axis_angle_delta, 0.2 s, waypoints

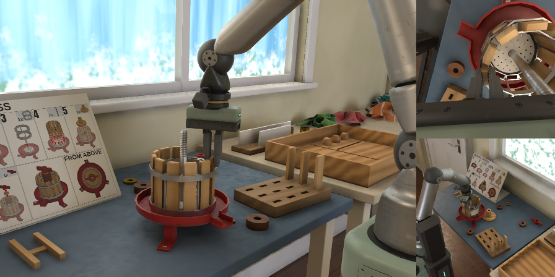R 128 -413 166, 0 0 -100, 50 -87 0, 9. Base. Camera 787 207 434, -70 -67 -23, -70 71 3

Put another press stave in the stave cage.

position: 0.0 0.1 -0.1; rotation: -0.45 0.79 -0.42 0.1; gripper: 2.6
base: 0.0 0.0 0.0
